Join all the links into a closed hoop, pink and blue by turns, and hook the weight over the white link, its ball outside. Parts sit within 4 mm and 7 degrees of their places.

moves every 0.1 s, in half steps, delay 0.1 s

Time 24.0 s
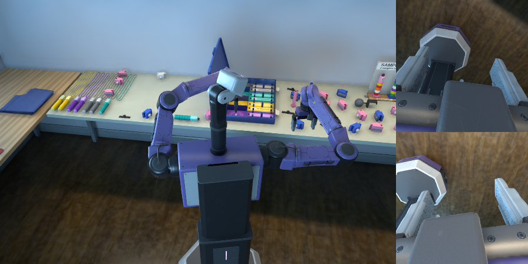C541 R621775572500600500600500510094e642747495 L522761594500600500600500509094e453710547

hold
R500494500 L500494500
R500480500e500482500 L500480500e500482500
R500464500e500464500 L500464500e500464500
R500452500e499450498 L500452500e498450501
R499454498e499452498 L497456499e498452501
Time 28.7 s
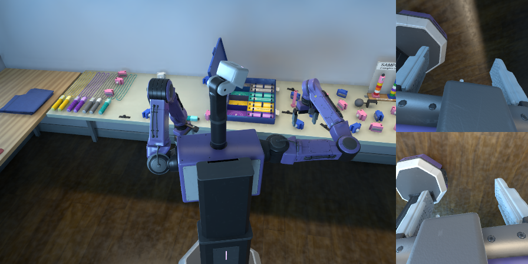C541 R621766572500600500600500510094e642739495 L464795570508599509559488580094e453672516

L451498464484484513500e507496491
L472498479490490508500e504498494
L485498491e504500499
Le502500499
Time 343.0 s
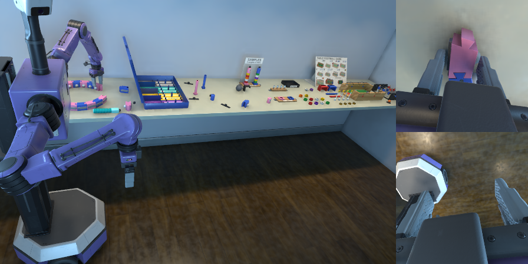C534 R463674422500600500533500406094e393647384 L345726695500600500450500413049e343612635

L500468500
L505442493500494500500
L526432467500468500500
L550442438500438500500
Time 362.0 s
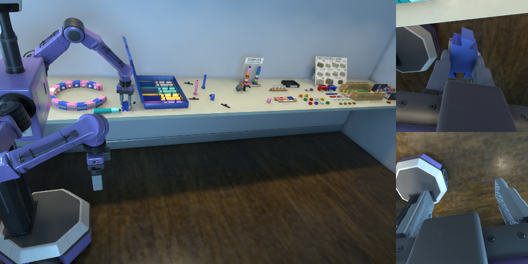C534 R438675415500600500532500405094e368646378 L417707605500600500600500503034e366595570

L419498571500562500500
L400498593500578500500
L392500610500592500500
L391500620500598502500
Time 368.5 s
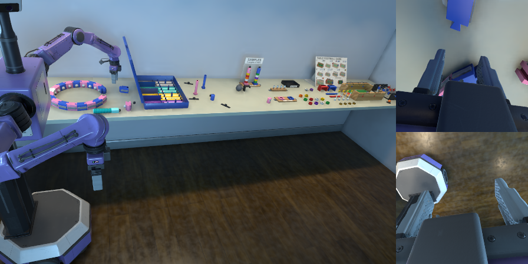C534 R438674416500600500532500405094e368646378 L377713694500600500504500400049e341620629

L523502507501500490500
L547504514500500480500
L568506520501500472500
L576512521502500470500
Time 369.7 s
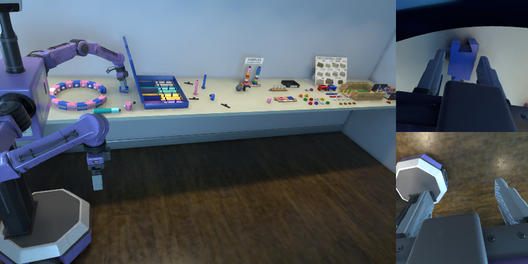C534 R438674416500600500532500405094e368646378 L393725698520598501504500400049e344637632

hold
hold
hold
hold
hold
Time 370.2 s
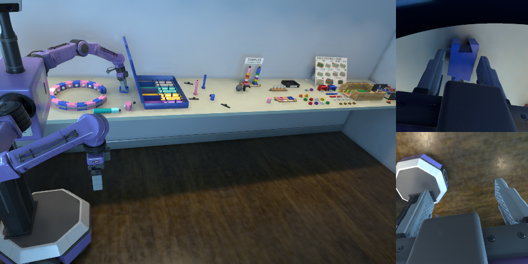C534 R438674415500600500532500405094e368646378 L393726698520598501504500400049e344637632

L502498498
hold
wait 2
L500500500500500500460
L500500500500500500460
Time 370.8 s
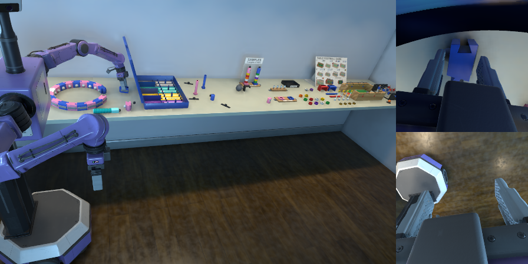C534 R438674416500600500532500405094e368646378 L394726698520598501504500400047e344637632

L500500500500500500465
hold
L496500500
L480496496
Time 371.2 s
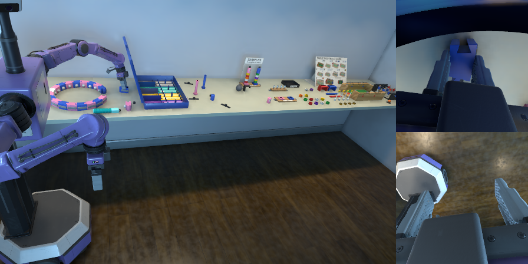C534 R438674416500600500532500405094e368646378 L394725698520598501504500400034e344637632

L463492489
L448492484
L440494481
L438502478
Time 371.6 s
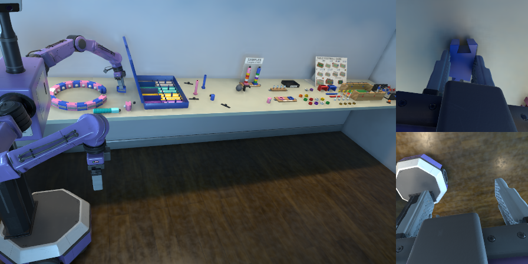C534 R438674416500600500532500405094e368646378 L387724696520598501504500400034e339629633

L446508481
L463508485
hold
hold
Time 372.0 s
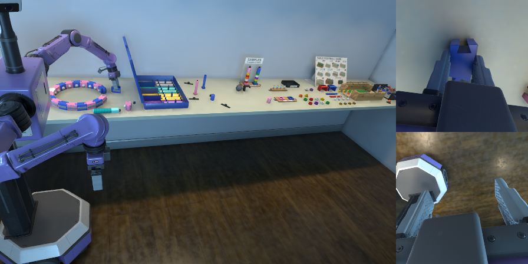C534 R438674416500600500532500405094e368646378 L380725694520598501504500400034e334624633

L498500500
hold
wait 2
L500500500500500500515
hold
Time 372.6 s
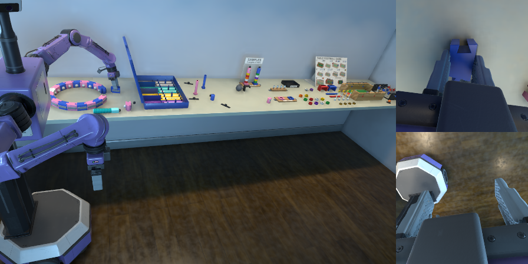C534 R438674416500600500532500405094e368646378 L379725694520598501504500400034e334624633

hold
hold
L500500500500500502500
L500500500501500512500
L500502500499500522500
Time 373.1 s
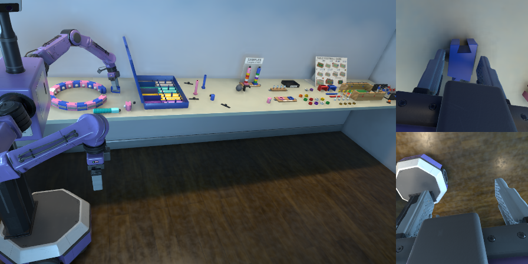C534 R438674416500600500532500405094e368646378 L379726694518598501504500400049e335625633

L500502500500500530500
L500502500498500532500
L500500500499500522500
hold
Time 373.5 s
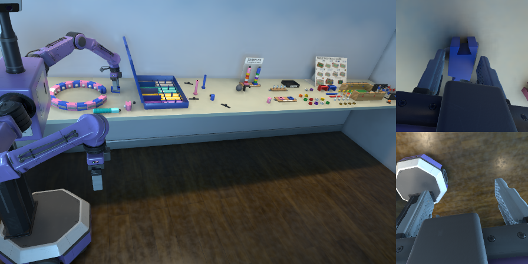C534 R438675415500600500532500405094e368646378 L379726694502600500504500400049e343628630

L498500500
L498500500500500502500
hold
hold
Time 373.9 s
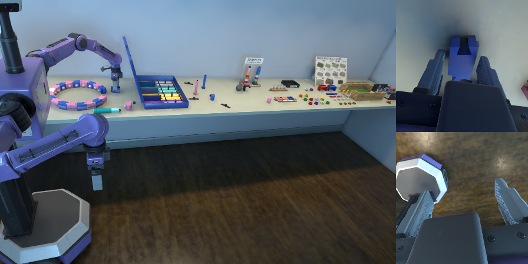C534 R438674416500600500532500405094e368646378 L379726694500600500504500400049e344629630

hold
L500500500500500500460
L498500500500500500460
L500500500500500500465
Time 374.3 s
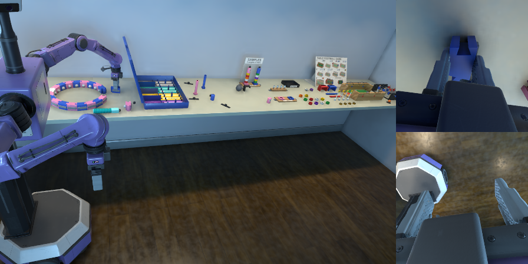C534 R438674416500600500532500405094e368646378 L379726694500600500504500400034e344629630

hold
L500484500
L500454500
L497426492500488500500
L493408477500468500500
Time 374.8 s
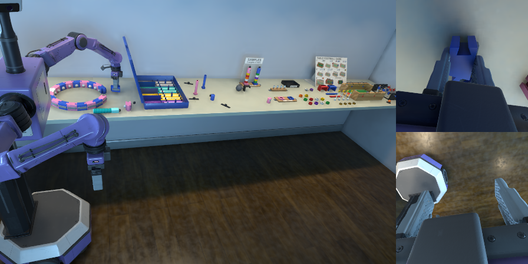C534 R438674416500600500532500405094e368646378 L379720694500600500505500400034e343624629

L483418460500442500500
L476444445500416500500
L472470434500398500500
L470484428498390500500
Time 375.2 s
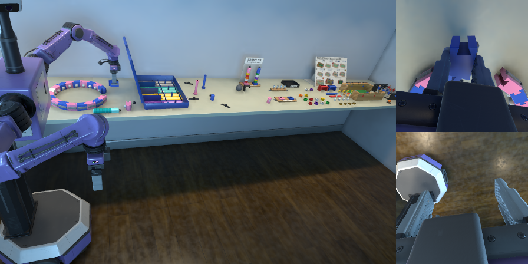C534 R438674415500600500532500405094e368646378 L376710686500600501544500410034e342610623

L469490428498386500500
L469490426498386500500
L469492428500388500500
L469492428500390502500
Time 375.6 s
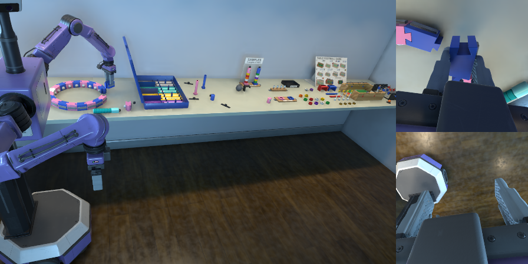C534 R438674416500600500532500405094e368646378 L371708674501600500589500455034e346600613

L472492434500400500500
L476494445498414500500
L484494462498440500500
L491498479498466500500
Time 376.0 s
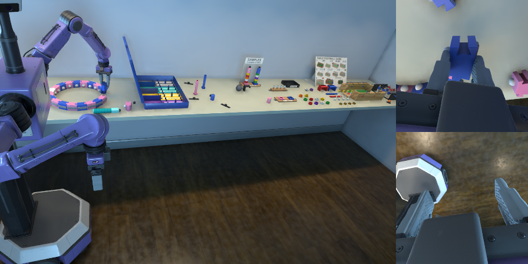C534 R438675415500600500532500405094e368646378 L367707664500600500600500504034e349595605

hold
hold
hold
hold
L500522500
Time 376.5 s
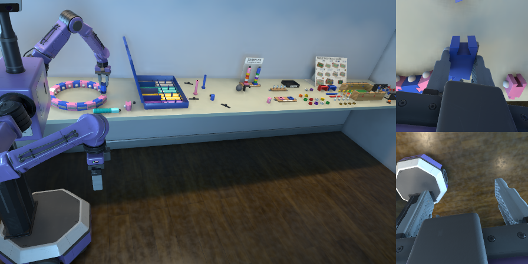C534 R438674416500600500532500405094e368646378 L367707663500600500599500511034e350594604

L502544502e516526516
L502556502
L502552502
L502548500
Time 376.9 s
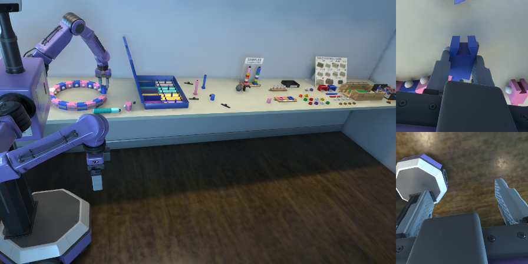C534 R438674416500600500532500405094e368647378 L367714663500600500599500510034e352599607

L500548500
L498554500
L500556500
L500542500
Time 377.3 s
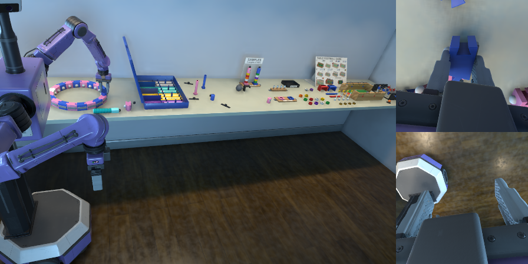C534 R438674415500600500532500405094e368647378 L367723663500600500599500510034e354604611

L500522500
hold
hold
L500500500500500500515
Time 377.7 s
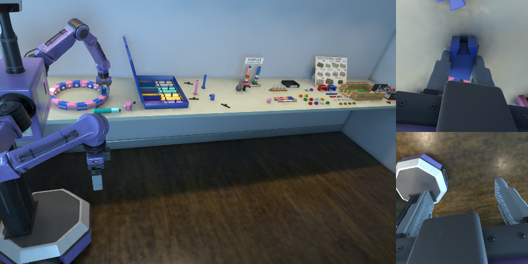C534 R438674415500600500532500405094e368647378 L367726663500600500599500510034e354605612

hold
hold
hold
L500494498
L502464498
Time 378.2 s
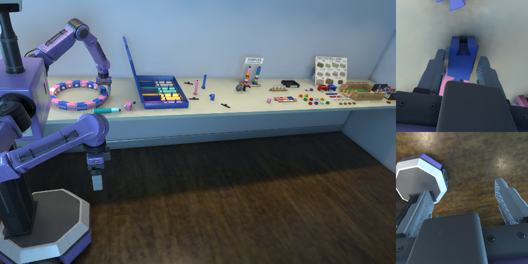C534 R438674416500600500532500405094e368647378 L367726663500600500599500510049e354605612

L511434489
L547428459500494500500
L584444422500488500500
L616466393500484500500
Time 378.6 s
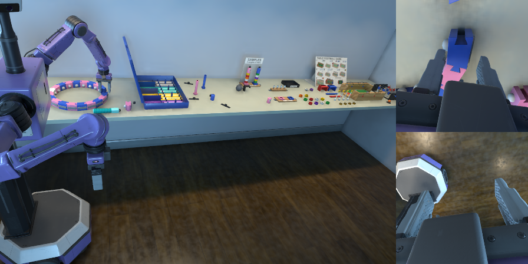C534 R438674416500600500532500405094e368646378 L371717660500600500599500512049e355599604

L629484383500482502500
L616494393500484502500
L593498413498486500500
L557498444
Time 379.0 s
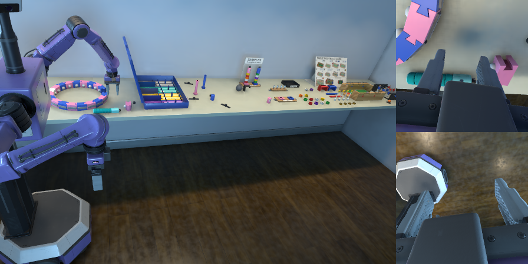C534 R438675415500600500532500405094e368647378 L391714642499600501598501521049e365598589

L527500473
hold
L502500500500500500500
hold
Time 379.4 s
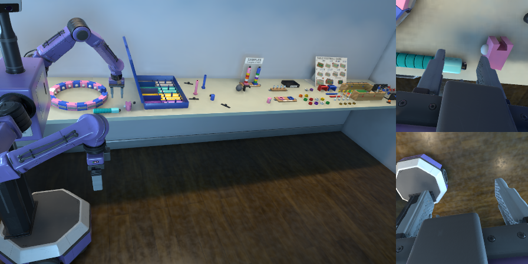C534 R438674416500600500532500405094e368647378 L396713637500600500597500524049e366598587

L500500500
hold
Le493496509
Le476488529
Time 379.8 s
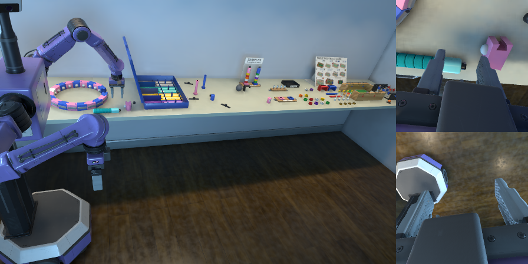C534 R438674415500600500532500405094e368647378 L396713637500600500597500524049e366598587

Le460484549
Le448484562
Le446488566
Le444492566
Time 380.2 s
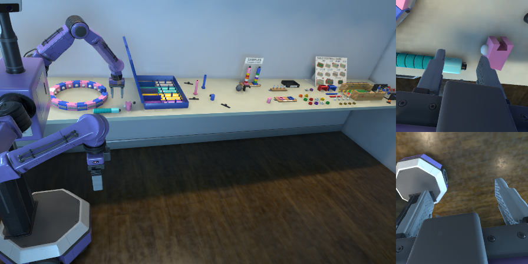C534 R438674415500600500532500405094e368647378 L396714637500600500597500524049e358596596

Le444498566
Le442504565
Le441510567
L500498502e439516567
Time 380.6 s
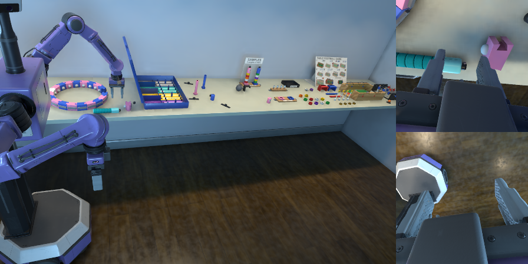C534 R438675415500600500532500405094e368647378 L396714637500600500597500524049e349596607

Le439522567
L508500501508500501500e467518540
L526504499526500505500e528504485
L545508493543500511500e588492422
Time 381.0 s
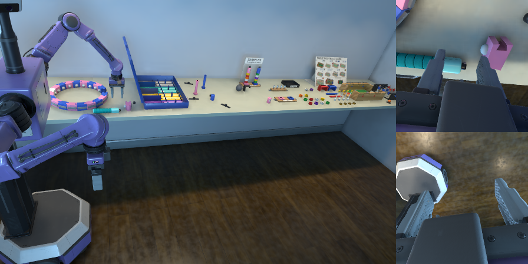C534 R438674416500600500532500405094e368646378 L396713637499600502597500524049e343599614

L558510489557500515500e628494375
L564508486561500515500
L566508486563500514500
L560514491559500513500
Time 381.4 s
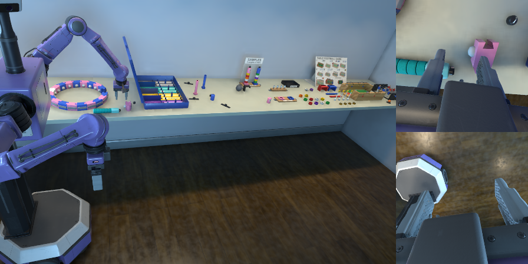C534 R438675415500600500532500405094e368646378 L405715636491594532597501524049e364599592

L550524502551500510500
L535538514539502509500
L516552530
L502550534
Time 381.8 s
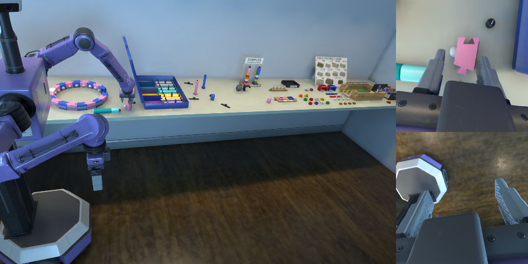C534 R438675415500600500532500405094e368646378 L413719637485581557597501525049e378611576

L497536526
L496516514
hold
hold
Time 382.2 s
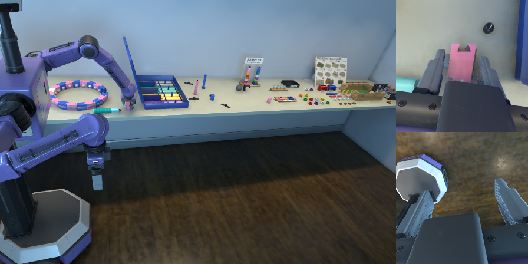C534 R438674416500600500532500405094e368646378 L413725641485580558597500524049e380615577

hold
L500500500500500500460
L500500500500500500460
L500500500500500500465
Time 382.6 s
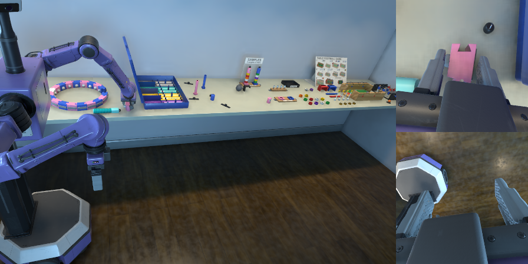C534 R438674416500600500532500405094e368646378 L413725641485580559597500524035e380615577

hold
L500498498
L501484488
L505464474e488470486
L509448463e480458479
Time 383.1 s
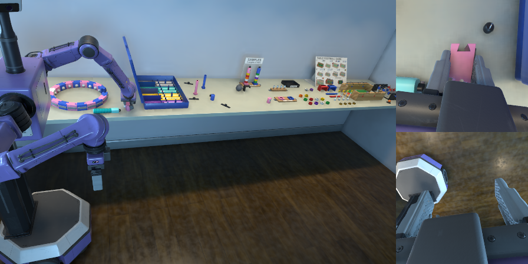C534 R438674416500600500532500405094e368646378 L413724640485580559597500524034e379613576

L509440457e477454477
L491448471e476456479
L471460490e476458485
L448476512e479464493
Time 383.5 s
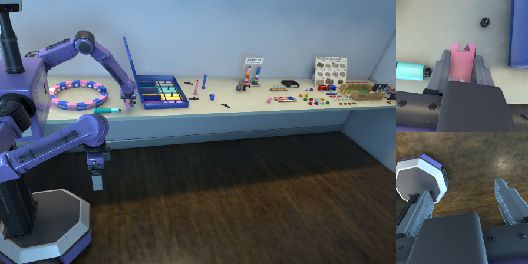C534 R438675415500600500532500405094e368646378 L414715634486580559597500524034e375606573

L436488527e480472500
L429496534e483478504
L429504534e487486505
L444524527e504504502
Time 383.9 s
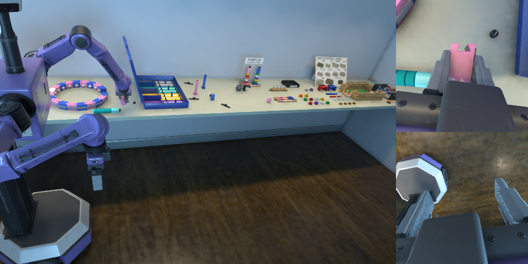C534 R438674416500600500532500405094e368647378 L403713638485580559597500524034e372602573

L464546518e520526500
L481564510e530544500
L494568503e532552498
L498550502e524540499
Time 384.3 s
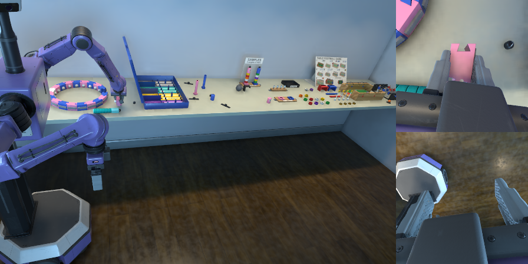C534 R438674415500600500532500405094e368646378 L397720641485580559597500524034e376607573

Le512522497
hold
hold
hold
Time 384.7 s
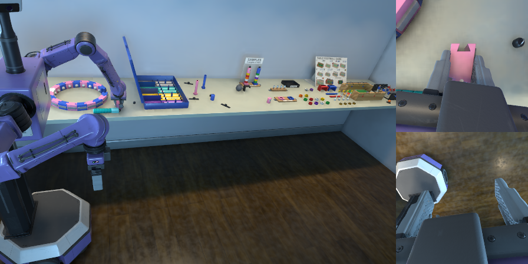C534 R438674415500600500532500405094e368647378 L397725641485580559597500524034e378610573

L500500500
L500500500500500500515
hold
hold
hold
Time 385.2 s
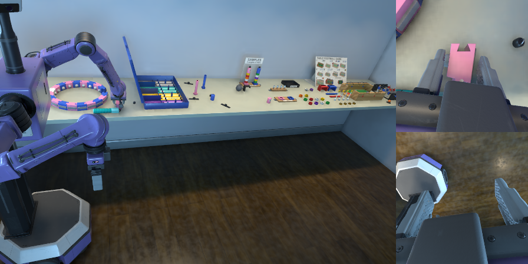C534 R438674415500600500532500405094e368647378 L397725641485580559597500524049e378610573

L500502500494500497500
L500504500479500493500
L500504500463500489500
L500506500449500488500
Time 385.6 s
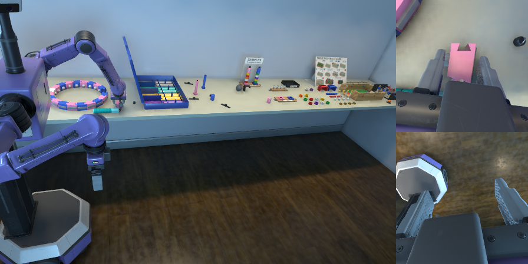C534 R438675415500600500532500405094e368647378 L397725641487585551597500524049e374607580

L500506500441500485500e391468682
L500504500437500484500
L500502498439500485500
L500500498443500485500
